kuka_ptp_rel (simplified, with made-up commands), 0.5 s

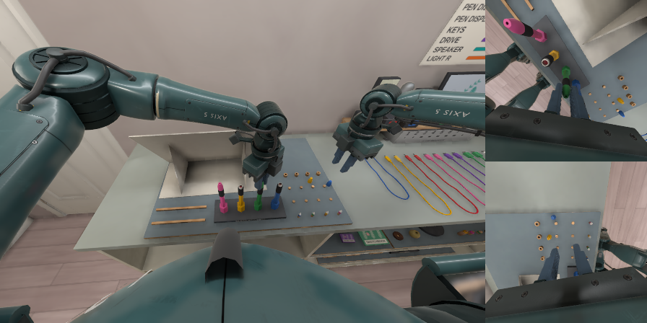R joints 114 65 -122 105 -83 78 -65, 438 -343 183, 0 0 -100, -98 -20 0, 28. L joints 103 -1 -108 89 -76 72 -53, 395 -82 171, 0 0 -100, 67 -75 0, 16. Torso joints 407. Base. Head -4 46. Camera 110 -6 556, 70 -5 -71, -8 -100 0

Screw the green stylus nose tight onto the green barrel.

R: PTP_REL {A1 0.01, A2 -0.06, A3 0.01, A4 -0.01, A5 0.01, A6 0.02, A7 0.05}
L: PTP_REL {A1 -3.65, A2 1.14, A3 3.90, A4 -0.02, A5 -4.04, A6 3.66, A7 -58.84}
L: GRIP(14.0)
